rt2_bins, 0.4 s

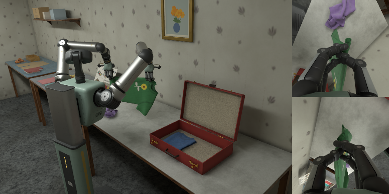R 601 -190 378, 23 8 -97, -92 -30 -24, 0, tips 0 0 140, 23 -8 139, 0 15 148, -23 2 144. L 496 150 381, 22 6 -97, 93 29 23, 0, tips 0 -3 139, 23 10 139, 0 -15 149, -23 3 142. Base. Camera -918 -1252 949, 75 55 -36, 58 -82 -6

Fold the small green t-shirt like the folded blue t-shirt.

0 127 130 128 130 118 95 255 128 128 128 128 128 128 128 128 128 128 128 128 172 141 128 131 117 95 255 128 128 128 128 128 128 128 128 128 128 128 128 128 128 128
